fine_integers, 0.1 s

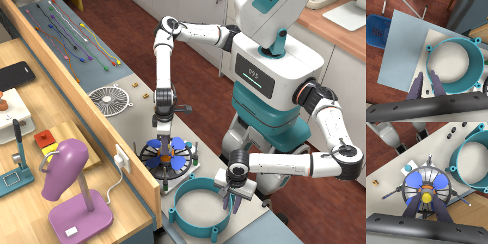R 508 -63 146, 0 0 -100, 63 78 0, 42. L 466 279 119, 0 0 -100, 47 -88 0, 26. Base. Camera 1010 739 1272, -41 -56 -72, -81 58 1
50764,-6286,14594,-10476,-29609,-5,4157,46633,27901,11948,30479,7531,-8,2567,0,0,0

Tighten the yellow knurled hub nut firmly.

50755,-6371,14580,-3291,-31243,10,4157,46627,27907,11937,30480,7532,-10,2567,-17,0,0
